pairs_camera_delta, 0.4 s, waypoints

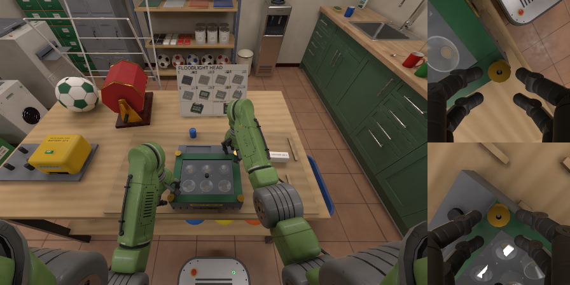R 91 52 781, 0 62 78, 63 61 -49, 39, tips 18 -27 146, 18 28 146, -18 28 146, -18 -28 147. L -180 197 667, 0 61 79, -59 64 -50, 38, tips 18 27 147, 18 -27 146, -18 -27 147, -18 27 147. Base. Head 0 52. Camera 775, 0 -62 -79

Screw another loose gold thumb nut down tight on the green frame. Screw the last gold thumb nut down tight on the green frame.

R: position x=-1 y=+2 z=+3 rotation rx=+0.4 ry=+0.0 rz=+0.1 grip=-1 thumb thumb_x=+0 thumb_y=+0 thumb_z=+0 index index_x=+0 index_y=+1 index_z=+0 middle middle_x=+0 middle_y=+0 middle_z=+0 ring ring_x=+0 ring_y=+0 ring_z=+0 | L: position x=+0 y=+3 z=+3 rotation rx=-0.1 ry=+0.0 rz=+0.1 grip=-2 thumb thumb_x=+0 thumb_y=-1 thumb_z=+0 index index_x=+0 index_y=+1 index_z=+0 middle middle_x=+0 middle_y=+1 middle_z=+0 ring ring_x=+0 ring_y=-1 ring_z=+0 | base forward=+0 left=+0 turn_left=+0.0
